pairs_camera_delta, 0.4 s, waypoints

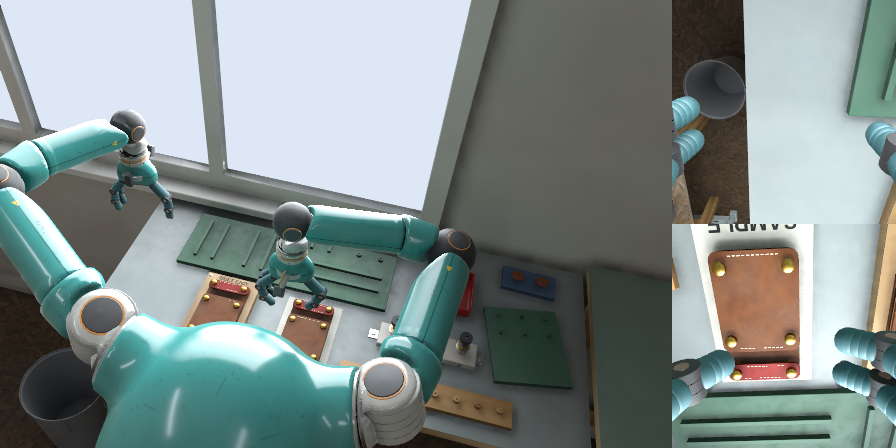R -94 161 1270, -7 71 71, -97 -21 12, 60, tips 0 -39 137, 12 38 139, -12 38 138. L -450 -39 1440, -8 69 72, 97 23 -12, 106, tips 0 62 145, 12 -61 147, -12 -61 147. Base. Camera 1158, 7 -70 -71

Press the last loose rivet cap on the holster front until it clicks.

done
